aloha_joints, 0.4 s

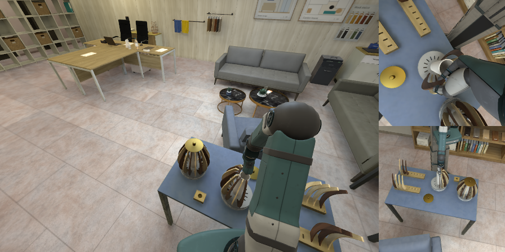R joints 22 35 116 29 171, 486 -185 1074, 58 -14 -80, -78 19 -60, 4, tips 15 31 124, 16 61 126, 5 40 64. Torso joints 861. Base. Camera 24 168 1820, 75 -4 -66, -6 -100 0
[0.389, 0.609, 2.027, 0.507, 2.991, 0.04, 0.015, 0.031, 0.124, 0.016, 0.061, 0.126, 0.005, 0.040, 0.064, 0.861, 0.000, 0.000, 0.000]

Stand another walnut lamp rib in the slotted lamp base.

[0.391, 0.638, 2.003, 0.501, 2.989, 0.00, 0.016, 0.044, 0.120, 0.018, 0.048, 0.122, 0.005, 0.040, 0.064, 0.861, 0.000, 0.000, 0.000]
